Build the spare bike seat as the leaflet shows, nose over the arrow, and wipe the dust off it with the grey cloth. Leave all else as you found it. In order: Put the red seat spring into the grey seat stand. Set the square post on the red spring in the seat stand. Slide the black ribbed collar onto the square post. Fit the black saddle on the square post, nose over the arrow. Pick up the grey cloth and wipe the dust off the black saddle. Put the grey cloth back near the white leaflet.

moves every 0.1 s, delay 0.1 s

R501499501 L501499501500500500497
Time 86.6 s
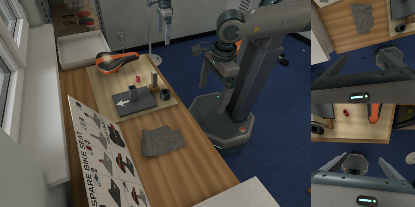C546 R515639519500600500473500596128e508568604 L553626379500600500473500596128e637540371

L507500502
L518503502500500500494
L535507503
L553513503500499500492
L558518503
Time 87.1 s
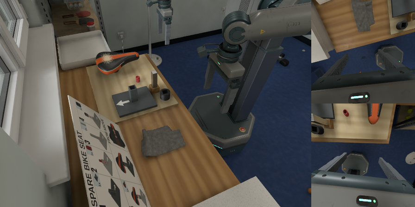C546 R515639519500600500473500596128e508568603 L560628379500600500473500596111e641542369

L551522502500499500500
L541523501
L535523501
L533525501500499499493
L530535500e520605499
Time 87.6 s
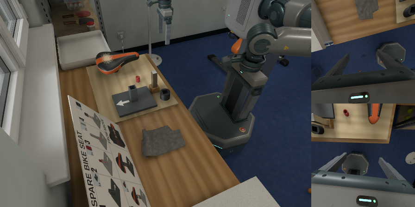C546 R515639519500600500473500596128e508568604 L578636379499600500472500596104e661564364

L527547497e517608506
L524559494499499499493e516590513
L518572492499499499500e520552512
L509578494499499499491e513525508
L497576498e500505501
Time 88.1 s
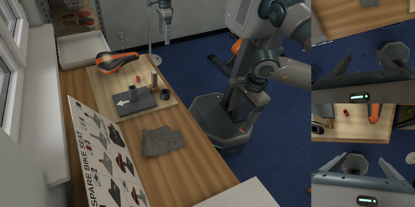C546 R515639519500600500473500596128e508568604 L587658377500600500471499596088e670604367

L488568504499498500491e488513500
L479549512e477532503
L472531520e470548507
L465514528500499501492e461557511
L458497537e448560515
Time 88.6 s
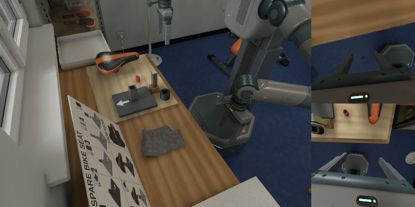C546 R515639519500600500473500596128e508568603 L581681380501600500469500595071e666612368

L452484546500499501493e435557517
L447471553
L444462556500499500494
L445457556500499500500e411510512
L447455554e415487506
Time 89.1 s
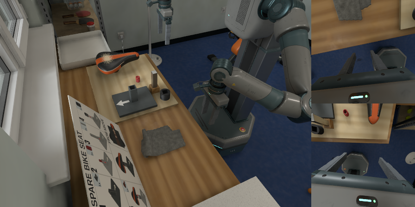C546 R515639519500600500473500596128e508568603 L561673399500600500468500595058e641633374

L449455553500499500494e419469502
L449455553500499501500e420462505
L448455555500499501494e420459510
L445454557e419453516
L443455559501499500500e421445520
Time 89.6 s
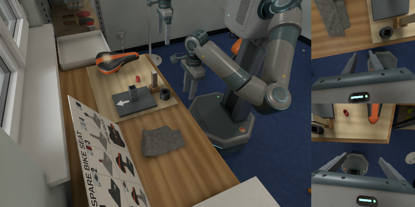C546 R515639519500600500473500596128e508568603 L540656421500600499467501594046e607624377

L441458560e424437524
L439462560e428430529
L437468561500499501500e433429535
R501499501 L434476561e437433543
L432487561500498502500e440452553
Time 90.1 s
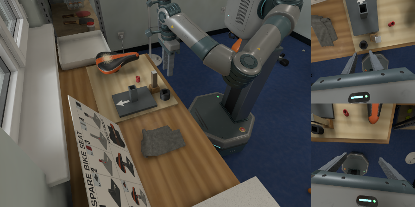C546 R515639519500600500473500596128e508568603 L515641444501600499466501594046e577599387

L431501559e443474561
L432517557
L437534553501499501500
L444550547
L456560537501499502500
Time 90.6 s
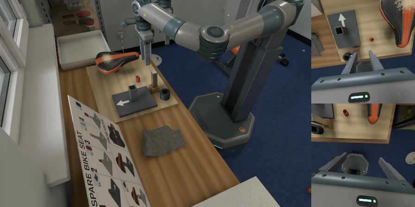C546 R515639519500600500473500596128e508568603 L486647469502600499463501593046e551589416

L469563526500499502500
L481556516
L491545508
L497531503
L500517500501500501500
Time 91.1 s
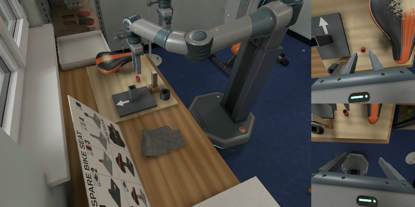C546 R515639519500600500473500596128e508568603 L478667476501600499462501593046e547599427

hold
hold
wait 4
L502498500
L503498500
hold
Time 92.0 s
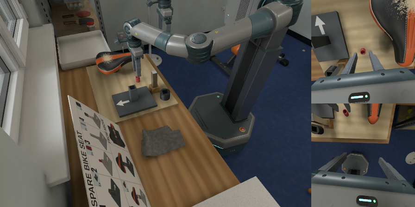C546 R515639519500600500473500596128e508568604 L477670476500600500462500593046e547602427

hold
hold
L501505500e499500503
L501511500
L502517500
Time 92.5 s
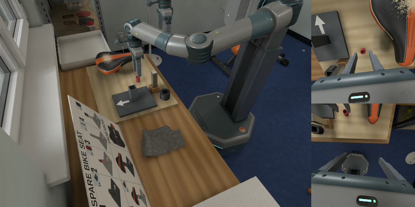C546 R515639519500600500473500596128e508568604 L478671476500600500462500593046e548602427

L502519500
L502518499
L501515499
hold
L501504500
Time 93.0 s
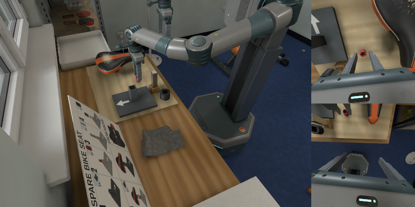C546 R515639519500600500473500596128e508568604 L478678476500600500462500593046e548605427

hold
L501499500500500500460
L501499500500500500460
L501499500500500500466
hold
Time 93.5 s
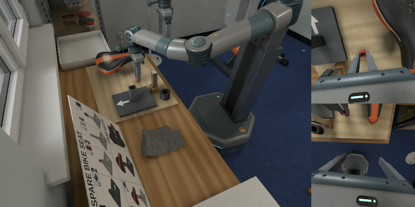C546 R515639519500600500473500596128e508568604 L478678476500600500462500593023e548606428

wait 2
L501489500
L501478498
L501461491
L501450481
L500447468e503469481
L499448457
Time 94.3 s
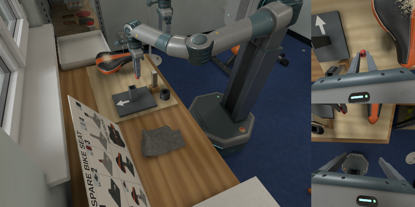C546 R515639519500600500473500596128e508568604 L478669474500600500462500593023e548601425

L499455447
L499461441
L498468437
L498474435
L498482439
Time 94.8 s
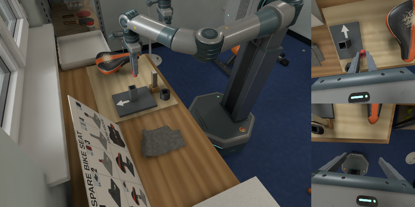C546 R515639519500600500473500596128e508568604 L477652454500600500462500593023e552591414

L499490447
L499500463
L500506478
L500507490
L501504497
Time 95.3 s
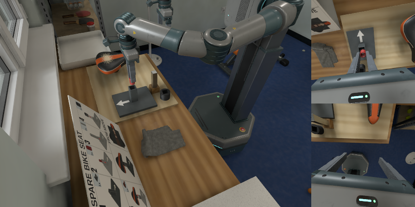C546 R515639519500600500473500596128e508568604 L475649434500600500462500593023e557589407

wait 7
L501499501
hold
hold
L501500501
L501502502
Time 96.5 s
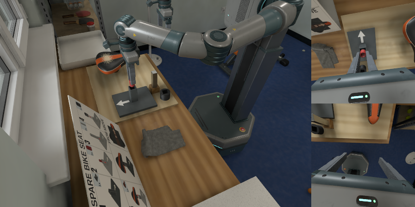C546 R515639519500600500473500596128e508568604 L475650433500600500462500593023e557589407

L501504502500500499500e496499506
L501506501
L501506501
L501506500
L501506500
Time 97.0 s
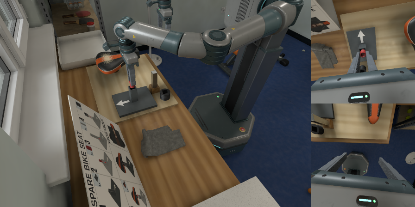C546 R515639519500600500473500596128e508568604 L475652434501600500462501593023e556589408

L502507500
L502507500
L502507501
L501506500
L501506501
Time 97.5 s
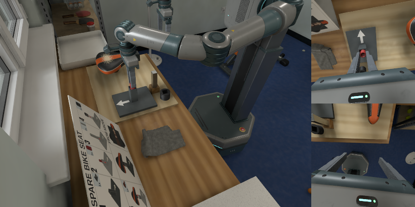C546 R515639519500600500473500596128e508568604 L475655434501600500462501593023e556591408

L501506500
L501505501
hold
hold
hold
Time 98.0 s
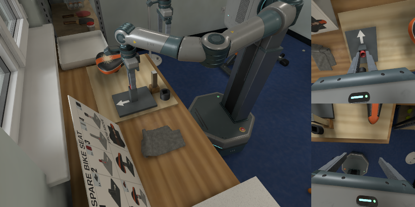C546 R515639519500600500473500596128e508568604 L475658434501600500462501593023e556593408

L501499500500500500520
hold
hold
hold
hold
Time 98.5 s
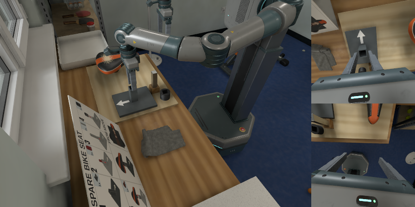C546 R515639519500600500473500596128e508568604 L475658434501600500462501593043e556593408

L502495501
L503488502
L509481506500500501503
L517477514500500501505
L529475524
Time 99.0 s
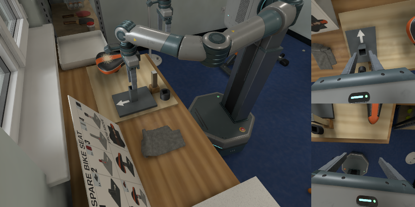C546 R515639519500600500473500596128e508568604 L477654435501600500462500593048e557591407

L539476533
L546478538500499500500e511495485
L550481541e510496487
L547487540e508497490
L542493535501500500503
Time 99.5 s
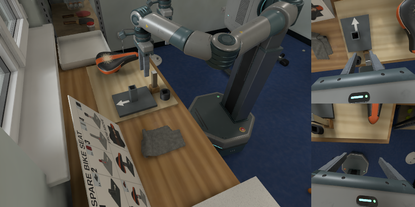C546 R515639519500600500473500596128e508568604 L492646448499600499462500592048e562589401

L531501526
L520508516
L510510508
L505508503
hold
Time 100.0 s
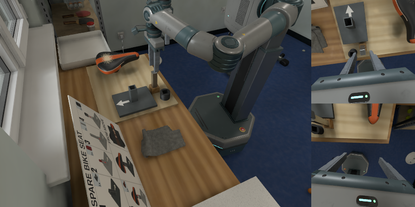C546 R515639519500600500473500596128e508568604 L502647456499600500462500592051e564591398

hold
hold
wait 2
L500506500499501500500
L500514499499503500500
L501524499
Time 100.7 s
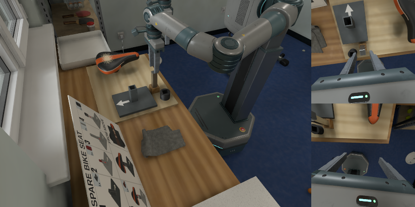C546 R515639519500600500473500596128e508568604 L502649456499600500462500593051e564591398

L501530499
L501533500
L501532500
L501527501
L501521501500500500500
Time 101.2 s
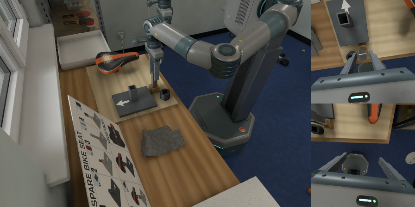C546 R515639519500600500473500596128e508568604 L502662456500600499464500593051e565599399

hold
L501506500
hold
hold
hold
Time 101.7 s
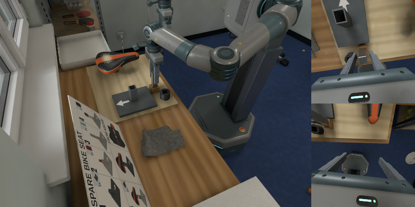C546 R515639519500600500473500596128e508568604 L502665456500600499464500593051e565601399

L501499500500500500460
L501499501500500500460
L501499501500500500464
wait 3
L501489500
L501478500
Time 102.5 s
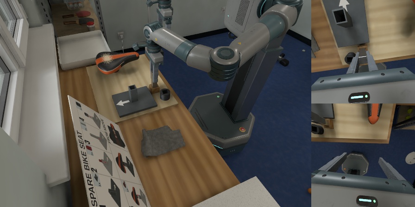C546 R515639519500600500473500596128e508568604 L502665456500600499464501593026e565601399

L501466500
L500459499
L495455495e496475501
L486453488e494471503
L474455478500499500500
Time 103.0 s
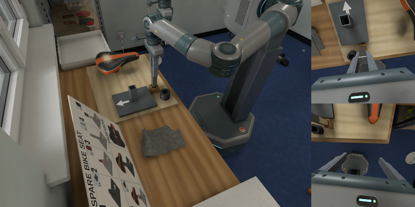C546 R515639519500600500473500596128e508568604 L501654455500600500464500593026e564595399

L464458469
L456462462500498500500
L452467459
L454476460499498501500
L460484465
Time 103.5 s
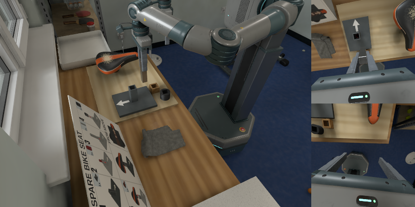C546 R515639519500600500473500596128e508568604 L487638443501600500463500593026e560584402

L472496475
L483504485
L493506493
hold
hold
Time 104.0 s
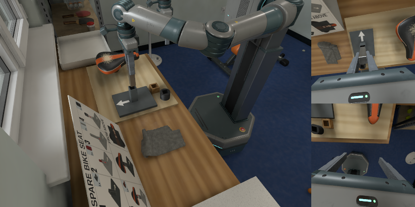C546 R515639519500600500473500596128e508568604 L475636433500600500462501592026e556582408

L501499500
hold
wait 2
L502499501
L502501501
L501503501501500499500
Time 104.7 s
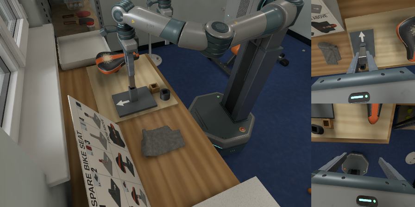C546 R515639519500600500473500596128e508568604 L475637433500600499462501592026e556582408

L501505501
L501506501
L502506500
L502506500
L502506500
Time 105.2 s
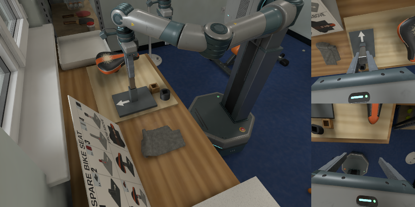C546 R515639519500600500473500596128e508568604 L475640433501600500462500592026e555584409

L501506501
L501504501e498499503
Le497499504
hold
hold
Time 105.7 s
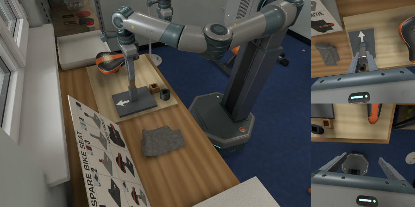C546 R515639519500600500473500596128e508568604 L475642433501600500462500592026e556584408

hold
hold
L501505500
L501511500
L502519500
L502522500
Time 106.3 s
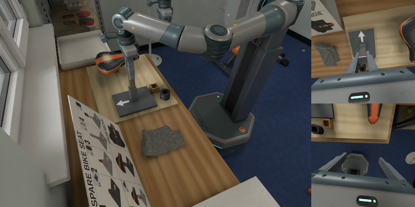C546 R515639519500600500473500596128e508568604 L475644433501600500462500592026e556585408

L502521501
L501516501
L501509501
hold
hold
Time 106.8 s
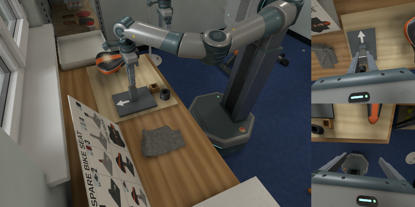C546 R515639519500600500473500596128e508568604 L475652433501600500462500592026e556590408

hold
hold
L501499500500500500521
hold
hold
hold
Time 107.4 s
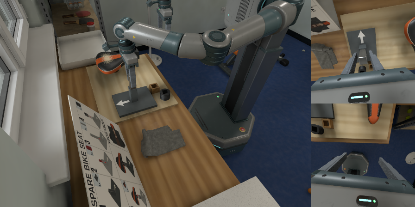C546 R515639519500600500473500596128e508568604 L475652433501600500462500592047e556590408

L502493501
L502484501
L502470501
L502458500500500500503e497476503
L506452501500501500507
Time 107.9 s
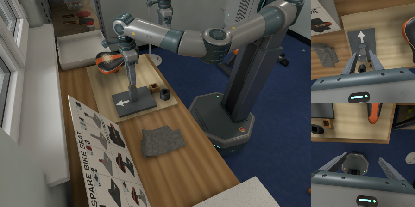C546 R515639519500600500473500596128e508568604 L475647433501600500462500592047e556588408

L512451503500503500500
L524464506500505500506
L536483509500508500500
L546506510500510500507
L552524511500513500500
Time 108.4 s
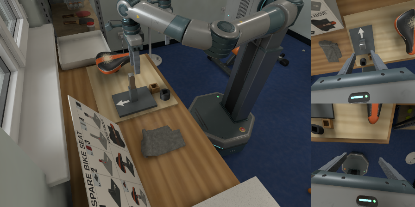C546 R515639519500600500473500596128e508568604 L482633435500600500467500595067e559580404

L554538511500514500507e530527468
L554545512500514500500e530529471
L552550512501514500500e528528475
L550554512501514499500
L545553511501513499500
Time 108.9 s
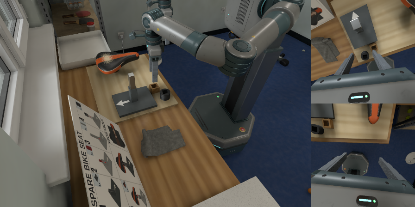C546 R515639519500600500473500596128e508568604 L503648439499600499486501599074e571590391

L539550510500510499500
L530543507500507500500
L519534505
L510523503
hold
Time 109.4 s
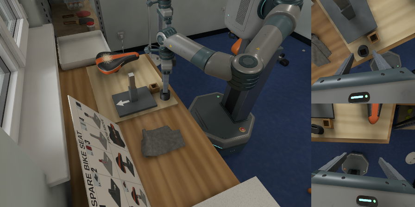C546 R515639519500600500473500596128e508568604 L515667442499600500497500600074e579600386

hold
hold
hold
L502507500
L503516500
L503526500
